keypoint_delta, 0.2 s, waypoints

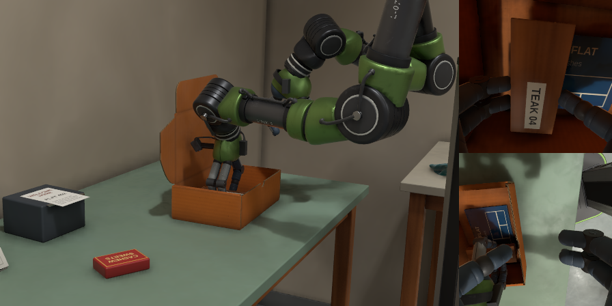R 142 282 1425, 2 100 -1, 92 -2 -39, 48, tips 0 -33 129, 12 31 131, -12 32 131. L 5 414 1377, 0 100 0, 39 0 92, 46, tips 0 31 132, 12 -31 133, -12 -31 133. Base. Camera 455, 1 22 98, 100 -3 0

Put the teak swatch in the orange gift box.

R500500500495500502504500499t500500500i500500500m500500500 L500521499494499487506499515t500493498i500505498m500505499 B500500500
